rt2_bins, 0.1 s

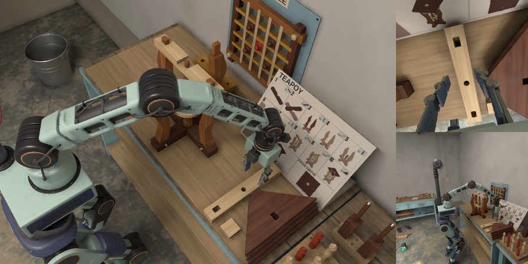R 570 -306 100, -2 2 -100, 3 -100 -2, 60. Base. Camera -1 -705 1247, 37 46 -81, 79 -61 1

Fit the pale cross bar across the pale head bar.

0 128 128 127 127 127 127 144 128 128 128
